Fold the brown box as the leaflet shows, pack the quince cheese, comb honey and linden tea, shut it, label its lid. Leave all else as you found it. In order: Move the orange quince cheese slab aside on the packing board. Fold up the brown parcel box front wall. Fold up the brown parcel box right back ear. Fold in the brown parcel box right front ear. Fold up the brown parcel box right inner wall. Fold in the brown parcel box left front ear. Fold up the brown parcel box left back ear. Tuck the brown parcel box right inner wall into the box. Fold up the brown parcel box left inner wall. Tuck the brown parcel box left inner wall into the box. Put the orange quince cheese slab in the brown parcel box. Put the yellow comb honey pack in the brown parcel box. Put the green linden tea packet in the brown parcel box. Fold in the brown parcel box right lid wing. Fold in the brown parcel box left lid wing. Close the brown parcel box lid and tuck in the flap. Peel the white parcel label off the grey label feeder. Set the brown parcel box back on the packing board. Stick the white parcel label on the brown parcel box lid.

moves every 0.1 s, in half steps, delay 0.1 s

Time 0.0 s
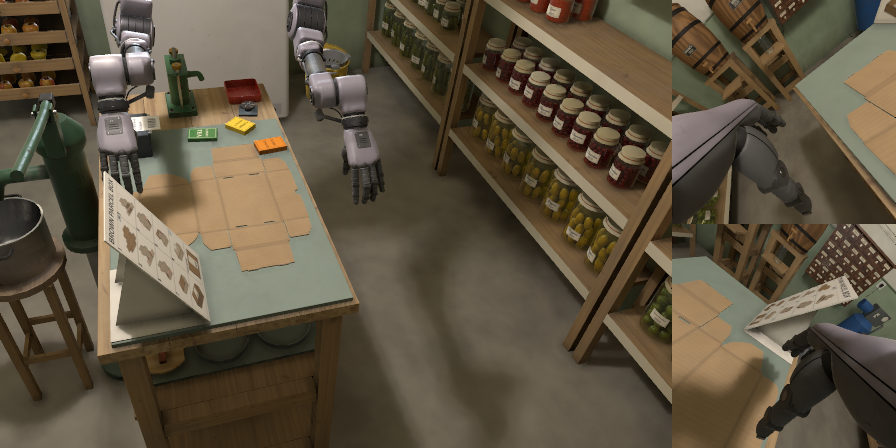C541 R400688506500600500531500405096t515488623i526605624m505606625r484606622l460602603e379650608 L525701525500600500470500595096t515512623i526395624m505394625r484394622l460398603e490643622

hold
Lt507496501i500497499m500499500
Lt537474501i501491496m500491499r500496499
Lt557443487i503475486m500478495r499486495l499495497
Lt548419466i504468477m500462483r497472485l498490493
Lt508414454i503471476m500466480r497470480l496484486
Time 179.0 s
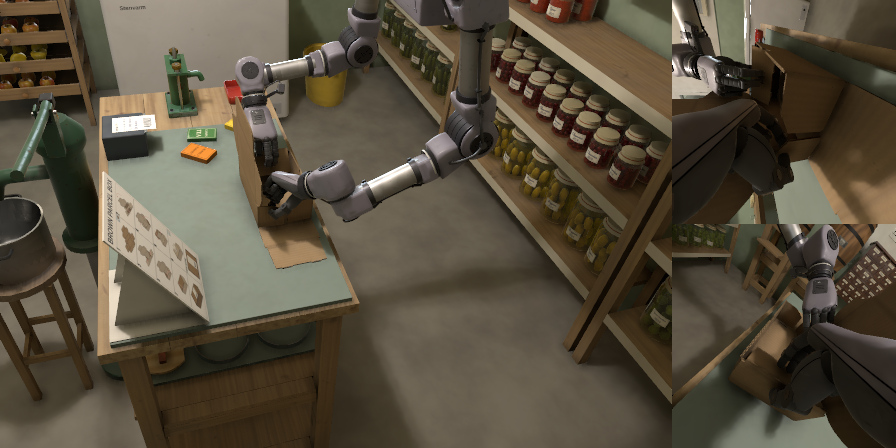C541 R470709559500600499536499407027t516526623i522568624m505569623r489540563l473538557e526653618 L475713509434571477532499405000t515464608i521451609m505455562r488457556l472460551e585652511

R499516504487500496500t501521493i500495499m500497500r500500497l500500498
R497514503475498491500t501525491i499486496m500488498r500500497l500500498
R497514503469500488500t501524492i499485497m500488498r500501497l500501498
R499514501468500487500t502521493i499489498r500501497l500501498
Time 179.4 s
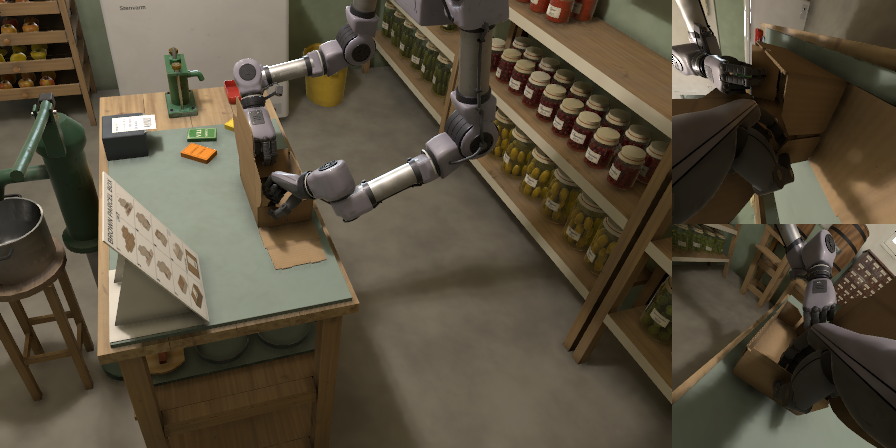C541 R469711561504599490536489407012t517535620i522563623m505563622r489540559l473538554e525653620 L475713509434571477532499405000t515464609i521451609m505455562r488457556l472460551e585651511

R499516501469500488500t501514496i500494498m500495498l500501498
R497520500470500490500t500505499i500497499m500498499r500501498l500501498
R500526497479502493500t499500502i500499500m500499500
R501528496t499496502i500500501m500501500r500502499l500501499
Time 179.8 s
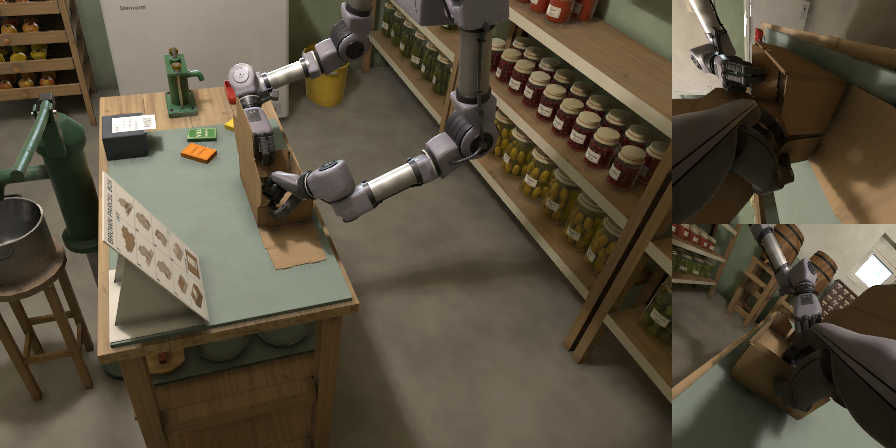C541 R468712561512595470534468412013t517537620i522565624m505564623r488542556l472539551e521652623 L475713509434571477532499405000t515464609i521451609m505455562r488457556l472460551e585651511

R503530497t499496502i500501500m500502501
R506532500t499497501i500501500m500502501r500500501
R507538501t499496501i500502500m500502501r500499503l500500502
R507544501t499499500i500499500m500499500r500498505l500499503
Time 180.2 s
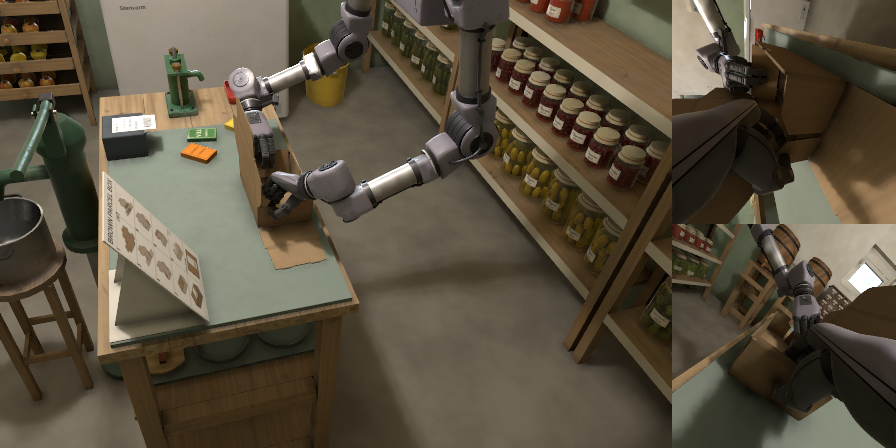C541 R468714560510594466534465413021t516530623i522566625m505567624r488543555l472540551e520652623 L475713509434571477532499405000t515464609i521451609m505455562r488457556l472460551e585651511

R507544504i500499500m500499500r500498506l500499503
Rt500500501l500499503
Rt500499501r500497506
Rt500496501i500503500m500503501r500497509l500499505
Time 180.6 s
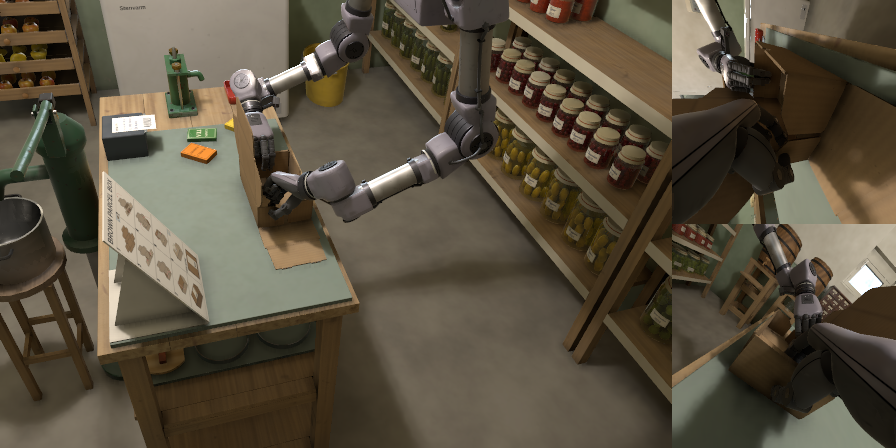C541 R468715560508594466535465413022t515528624i522566625m505566625r488543557l473539555e520652623 L475713509434571477532499405000t515464609i521451609m505455562r488457556l472460551e585651511

R508534503507500490500t500500501i500500501m500500501r500497509
R507524501516500493500t500505500i500497500m500496500
R508514500524502496500i500495500m500495500
R506502500527502499500t500506500i499494500m500495500
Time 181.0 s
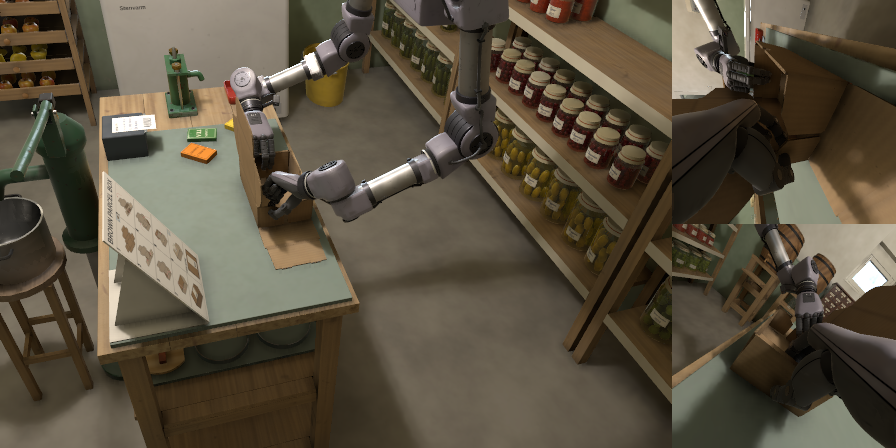C541 R468714561507595470535470411020t515530625i522565625m505565625r489540562l473538559e521652623 L475713509434571477532499405000t515464609i521451609m505455562r488457556l472460551e585652511

R506494500524500499500t500505500i500499500m500500499
R503494500517500497500t500504500i500500499m500500499
Rt500501500i500499500m500499500
Rt501513496i499490498m500492498r500500499l500500499
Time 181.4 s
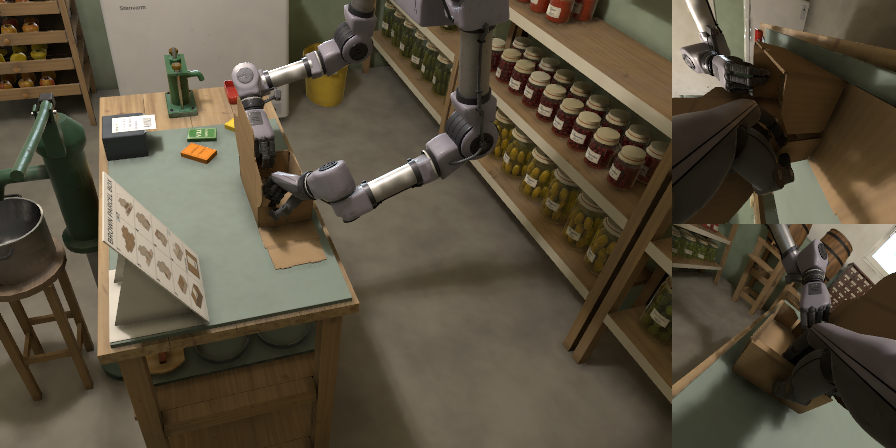C541 R468713562505598483534482408016t515534625i522565625m505565625r489540566l473538559e523653623 L475714509434571477532499405000t516464609i521451609m505455562r488457556l472460551e585652511

Rt503526489i499483495m500485494r500500497l500500497
Rt505534482i498481492m500483491
Ri499486494m500489494r500500497l500500498 Lt505480490i499519482
Rt505532483i499485494m500488495r500500497l500500498
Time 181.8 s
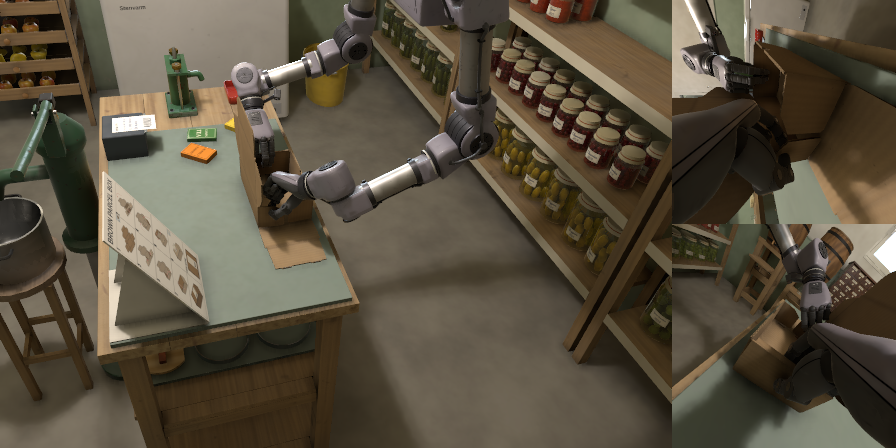C541 R468713562506599484535483408003t515538623i521557624m505557623r489540563l473538557e523653622 L475714509434571477532499405000t516464609i521451609m505455562r488457556l472460551e585652511

Rl500500498
Rr500500497l500500498
Rm500488494l500501498
Rr500501497l500501498
hold
R501500499t504529486i499486495m500489495r500501498l500501498
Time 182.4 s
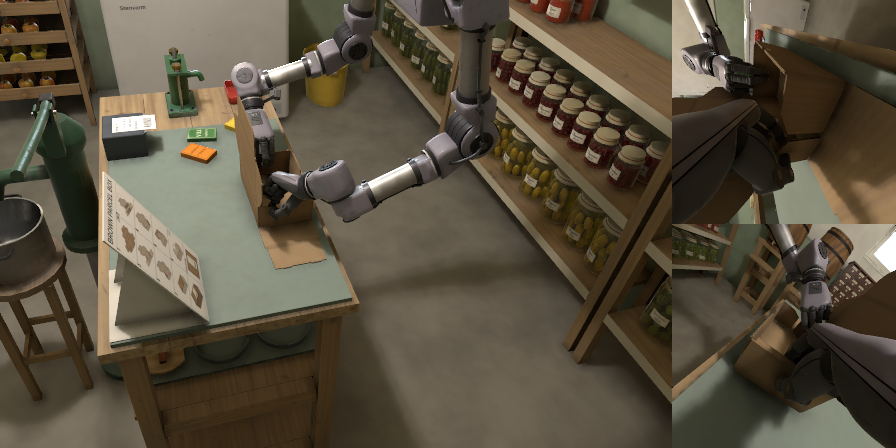C541 R468713562506598484534483408003t515539623i521557624m505557624r488541558l473539553e523653622 L475714509434571477532499405000t516464609i521451609m505455562r488457556l472460551e585652511

R501508499t504525488i499489495m500491496r500501499
R501516499t503522490i499490496m500493497r500501499
R503522500t503520492i499491497m500494498r500501499l500501499
R506530500t502518493i499492497m500494497
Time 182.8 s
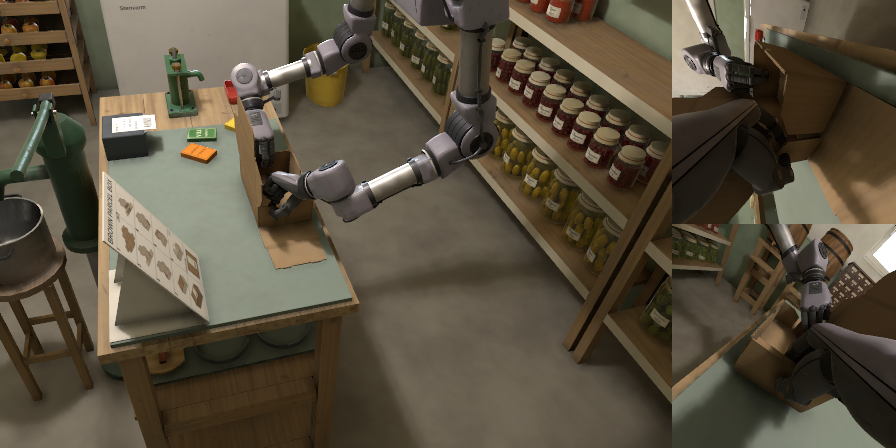C541 R468714562506598483535482408004t515539623i521557624m505557624r488542556l472540551e522652622 L475714509434571477532499405000t516464609i521451609m505455562r488457556l472460551e585651511

R506536500t502517493
R507542501501500499500t502516494i499493497m500495498
R507542501t502515495
hold
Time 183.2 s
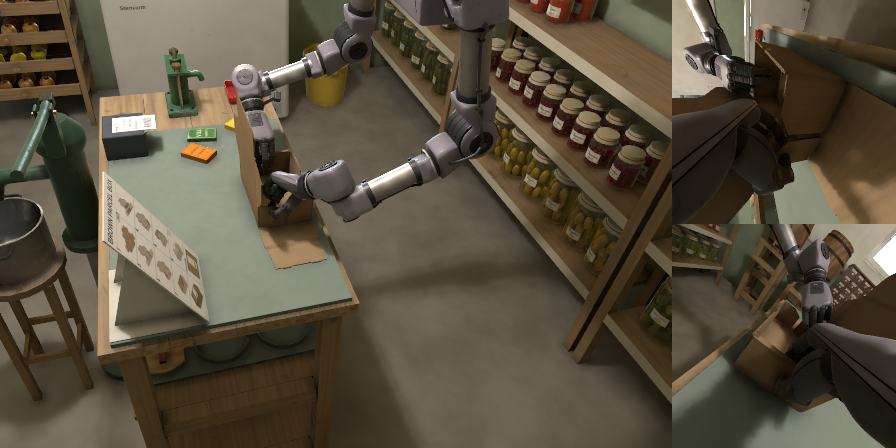C541 R468715562504598482536482408004t516538623i521558624m505558623r488544556l472540551e523652622 L475714509434571477532499405000t516464609i521451609m505455562r488457556l472460551e585651511

Ri499493498
hold
R508536503 Lt504481490i499517484
R511528503504504493500t501517494m500495498 L504502501t504483492i499516486
R513518504506504492500 L504500501t503488494i499512490
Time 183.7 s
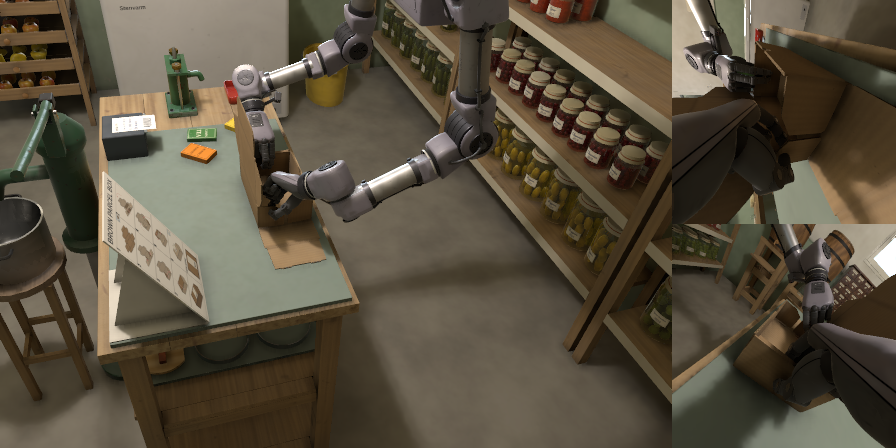C541 R468715562504598482536482408004t516538623i521557624m505557623r488544555l472540551e523653622 L475714509434571477532499405000t515464609i521451609m505455562r488457556l472460551e585651511

R514508506506506489500 Lt501496498i500504497
R517500506504506490500t501513496i500494498m500496498 Lt500501500i500500501
R514500506t501504498i500498499m500498499r500501500 Li500499500
Rt501499500i500500499m500500499 Lt500501500
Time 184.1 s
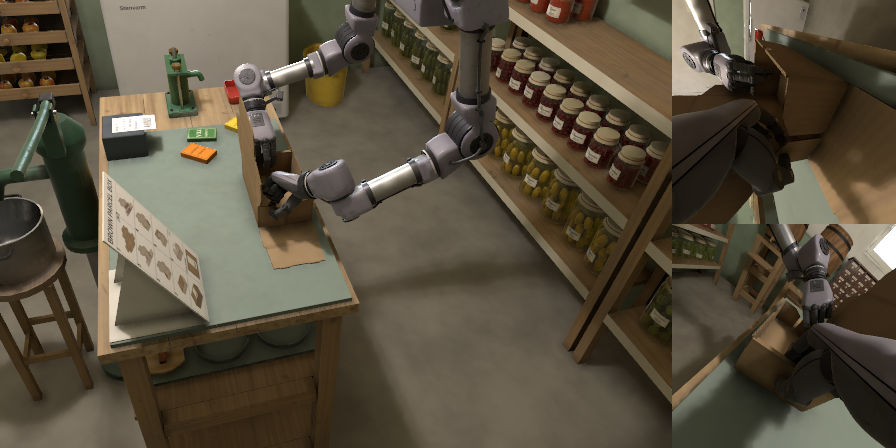C541 R470714563507599485532484407005t515538623i521558625m505558624r488543556l472540551e524653623 L475713509434572477532499405000t515465609i521450610m505455562r488457556l472460551e585652511

L499500499t500501500i500499500
Rt500499500i500501500m500501500 Lt500503500i500497500
Rr500499500 Lt500507500i501491500m500501503r500501503l500501502
Rt500497500i500503500m500503500 Lt500509501i501487500m500502507r500503506l501502505
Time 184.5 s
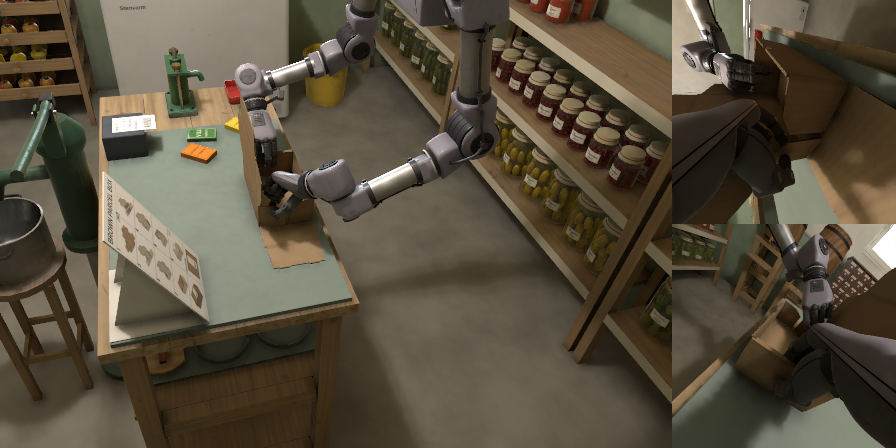C541 R470714563508599485532483407009t515536623i522560625m505559624r488544556l472540551e524653623 L475713509434572477532499405001t515468609i521448610m505455562r488457556l472460551e585652511

Rt500492500i501507500m500507500r500498503l500499502 Lt500510500i501486500m500501508r500503507l501502506
Rt500489501i501510501m500510501r500499505l501498505 Lt500510500i501488500m500500506r500501506l500501505
Rt500491501r500498507l501497506 Lt500511501i501489500m500500505r500500504l500501503
Rl500498505 Lt500511506i501489501m500500503r500500503
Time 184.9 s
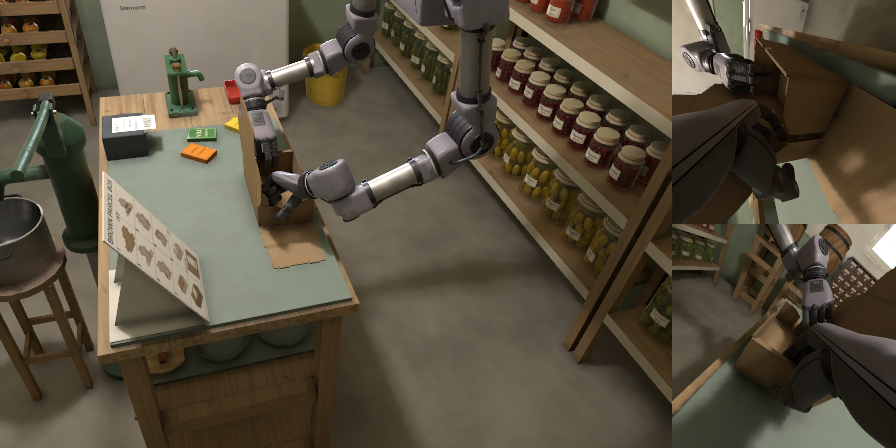C541 R470714563508599485532483407026t515527624i522568625m505568624r488542559l473539554e524653623 L475713509434572477532498405022t515480609i523431610m505457571r489460564l473462558e585651511

Rt500497500r500497508l500500504 Lt500508507i501492503m500500502l500500501
Ri500501500r500498508 Lt500504503l500500501
Rm500501501r500499508 Lt500500499
Rr500501507 Lt500498497
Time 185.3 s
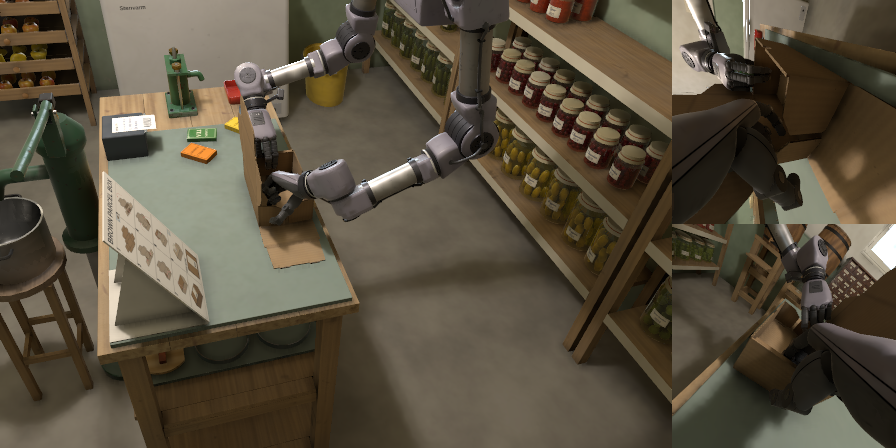C541 R470714563507599485531483407032t515523624i523571626m505570625r489538566l473538559e524653623 L475713509434572477532499405036t515490615i524421612m505457574r489460566l473462559e585651511

R503506497r500502506 Lt500498497
L506494500t500498498
Rr500502503 L530464502
L552434502501500499500
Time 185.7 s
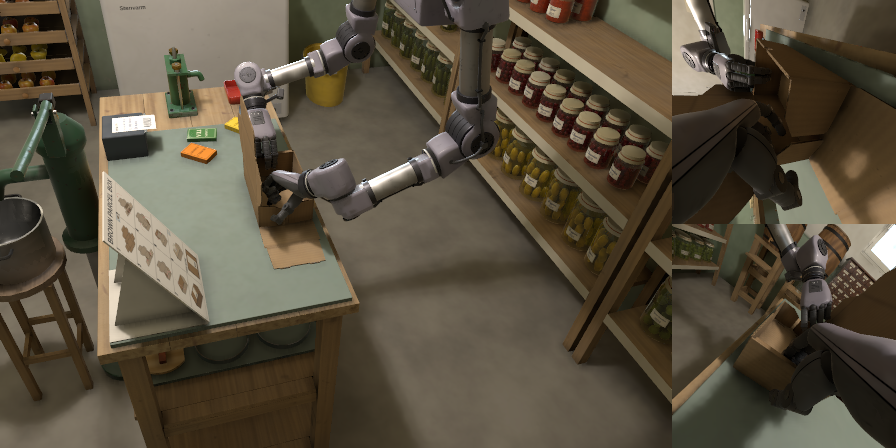C541 R470714563507599484531483407033t515523624i523571626m505571626r489539569l473538559e525653624 L476712509434572477532499405033t515487612i524421613m505457574r489460566l473462559e586651511

L552440494507500490500
R504500499r500501502 L536460485513500482500
R501464499 L520474478519500476500
R501428493 L516484476523500472500
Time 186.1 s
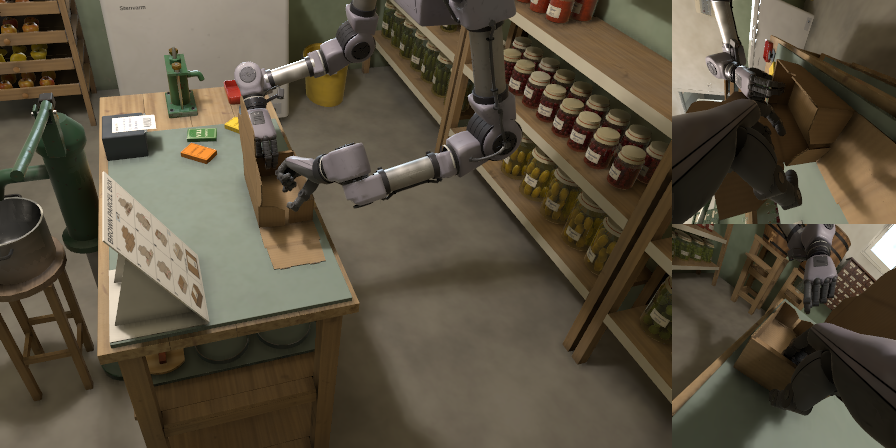C541 R470713563508599485531483407033t515523624i523571626m505571626r489540570l473538559e525653624 L486701508441578481532502405033t515487611i524421613m505457574r489460566l473462559e596649506

R510432468511498503500r500500497 L512490475524500471500
R523468441523498506500r500500496 L510492473524500471500
R528504428525500506500 L513494468523500469500
R523532438523500506500 L515498466523500469500
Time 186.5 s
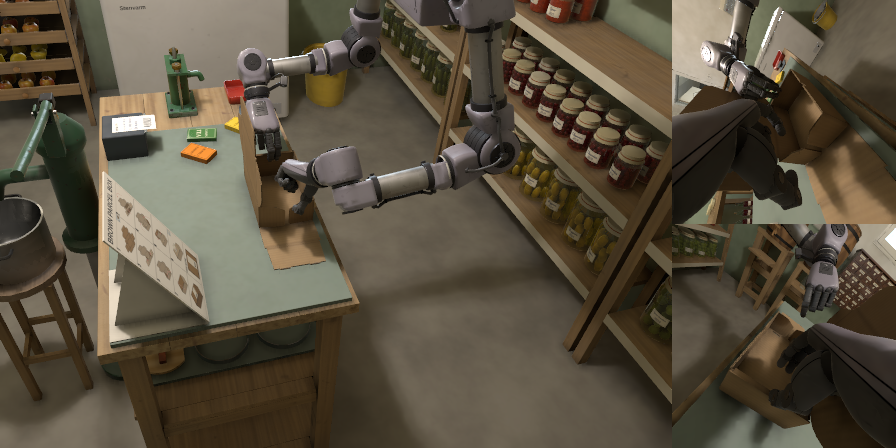C541 R473702555504600495532494406033t515523624i523571626m505571626r489541567l473538559e528653618 L489699503459591496534512407033t515487611i524421613m505457574r489460566l473462559e592649493

R516566465 L515504455522500468500
R509588489504500501500 L521512438522500468500
R504588501 L522518425520500466500
R501564501 L521520424517500469500
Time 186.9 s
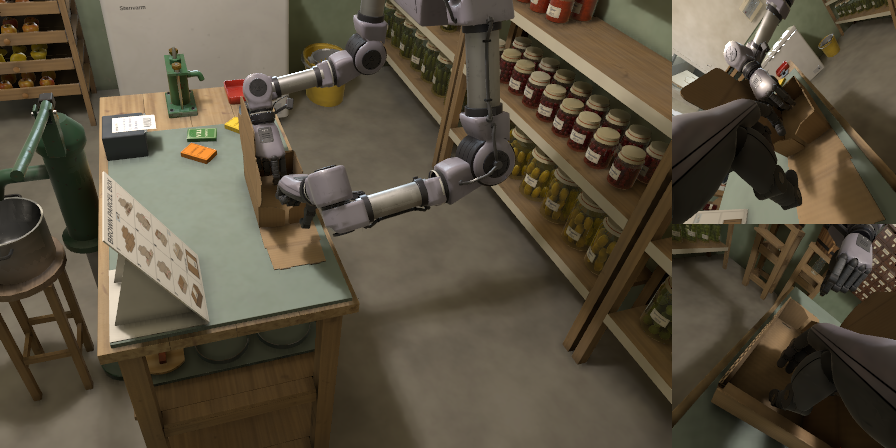C541 R476717549502600504532503405033t515523624i523571626m505571626r489541566l473538559e531653607 L494701493481597512538519409033t515487611i524421613m505457574r489460566l473462559e586647480

R500536503 L512512449512500480500
R499520507m500502501 L504506482
Rm500503501
R501520507i500502501
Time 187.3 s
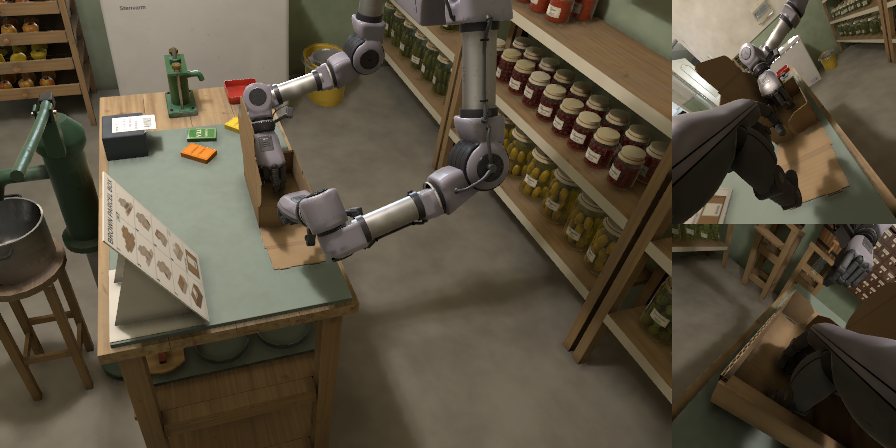C541 R476721549502600502532501405031t516523624i523570625m505569624r489541566l473538559e530653607 L497703484492598519540521411033t515487611i524421613m505457574r489460566l473462559e580645473

Ri500502501m500503502
Rt498500501
Ri500503501m500504502
L499498501
Rt498499500m500504502
Ri500503501
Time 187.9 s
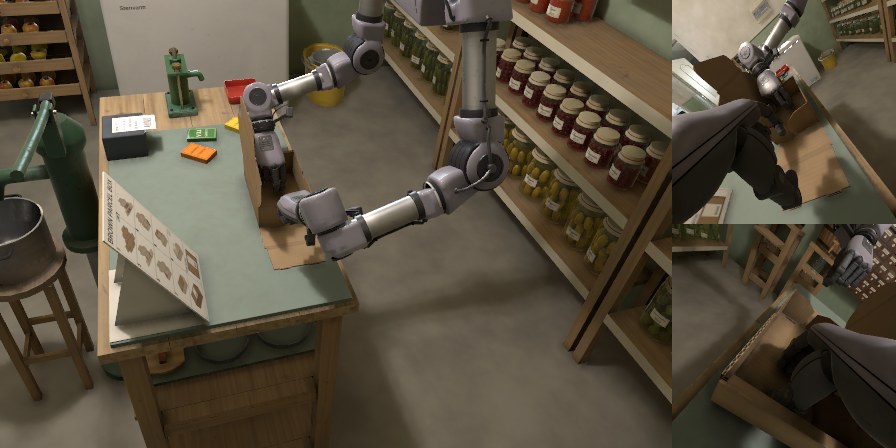C541 R476721549502600502532501405031t516524625i523570625m505570625r489541566l473538559e530653607 L497703485492598519540520411033t515487611i524421613m505457574r489460566l473462559e580645473

Rt497498500m500504502
hold
Rm500505502
R503520506i500504501
Rt497498500m500505502
R504518507m500506503
Rt496497500
hold
R506520506
Rt499498501i500504501m500506503
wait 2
